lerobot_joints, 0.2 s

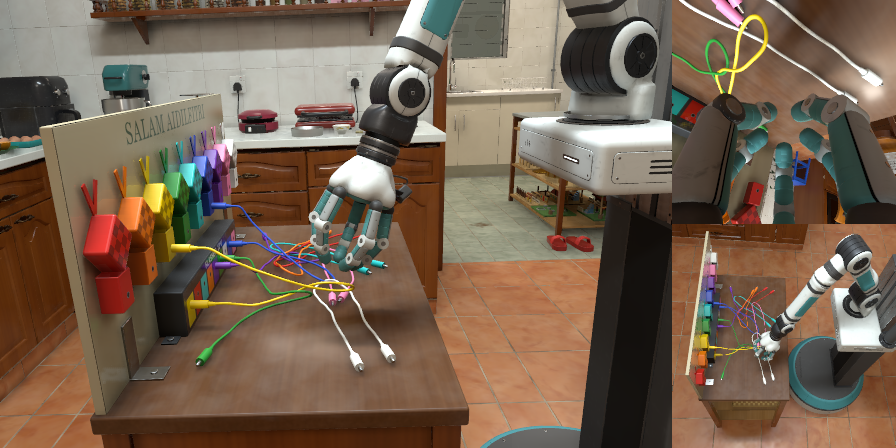R joints -22 24 129 3 2 -62, 522 189 921, 38 16 -91, 11 97 21, 33, tips 0 -24 147, 23 -8 146, 14 20 147, -15 20 147, -23 -8 146. Torso joints 722. Base. Camera 515 908 1184, 1 -96 -28, -100 0 -4
{"j1.pos": -22.1, "j2.pos": 24.1, "j3.pos": 129.5, "j4.pos": 3.3, "j5.pos": 2.1, "j6.pos": -62.3, "grip.pos": 21, "thumb_x.pos": 0.0, "thumb_y.pos": -24.3, "thumb_z.pos": 146.6, "index_x.pos": 23.5, "index_y.pos": -7.7, "index_z.pos": 146.4, "middle_x.pos": 14.2, "middle_y.pos": 19.7, "middle_z.pos": 146.8, "ring_x.pos": -14.7, "ring_y.pos": 20.1, "ring_z.pos": 146.6, "little_x.pos": -23.4, "little_y.pos": -7.6, "little_z.pos": 146.5, "t1.pos": 722.1, "forward.pos": 0.0, "left.pos": 0.0, "turn_left.pos": 0.0}

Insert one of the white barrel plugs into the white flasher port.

{"j1.pos": -29.1, "j2.pos": 28.5, "j3.pos": 121.6, "j4.pos": 5.3, "j5.pos": 16.1, "j6.pos": -53.5, "grip.pos": 21, "thumb_x.pos": 0.0, "thumb_y.pos": -24.1, "thumb_z.pos": 146.6, "index_x.pos": 24.0, "index_y.pos": -7.9, "index_z.pos": 145.8, "middle_x.pos": 14.1, "middle_y.pos": 19.6, "middle_z.pos": 146.8, "ring_x.pos": -14.7, "ring_y.pos": 20.0, "ring_z.pos": 146.6, "little_x.pos": -23.6, "little_y.pos": -7.7, "little_z.pos": 146.2, "t1.pos": 722.1, "forward.pos": 0.0, "left.pos": 0.0, "turn_left.pos": 0.0}
